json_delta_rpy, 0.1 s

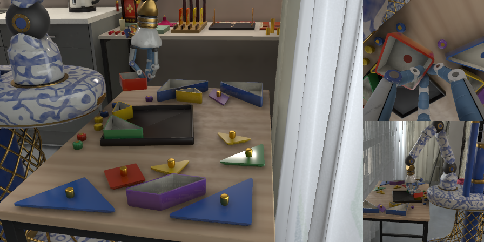R 341 120 102, -12 -4 -99, 88 46 -12, 6, tips 0 -7 146, 11 7 147, -11 7 147. Base. Camera 679 -902 409, -20 90 -40, 98 20 -3

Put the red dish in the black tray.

{"arm": {"position": {"x": 3.4, "y": -17.8, "z": 0.3}, "rotation": {"roll": -0.1, "pitch": 0.0, "yaw": 3.8}, "grip": 0.00}}
